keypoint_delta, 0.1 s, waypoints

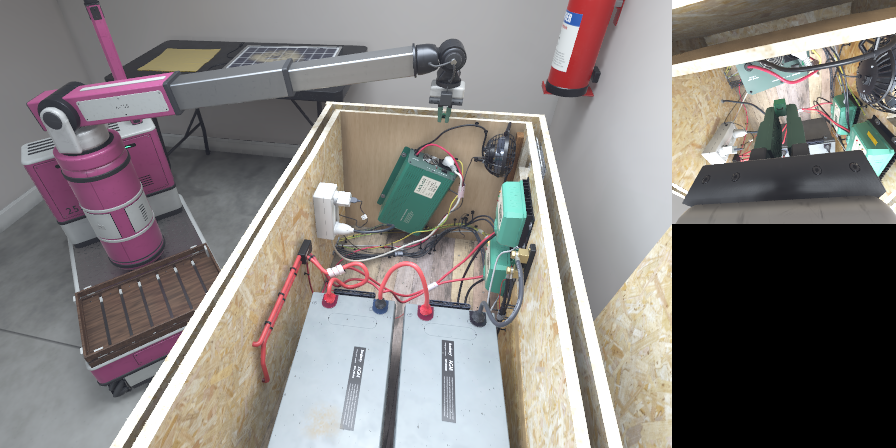R 296 602 1204, -1 100 3, 97 1 -25, 10. Camera 1138, -3 64 77, 100 5 0

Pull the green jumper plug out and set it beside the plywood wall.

R514486543504499501484500504
